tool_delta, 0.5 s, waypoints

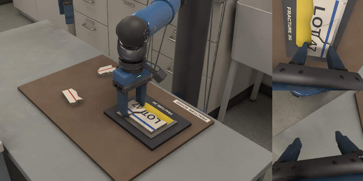R -261 473 1189, 0 100 0, 39 0 -92, 94. L -6 551 729, 0 100 0, -75 0 -66, 53. Base. Camera 595, 1 57 82, 100 -1 0

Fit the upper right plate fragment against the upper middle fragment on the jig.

R500500500 L503503503500500500487
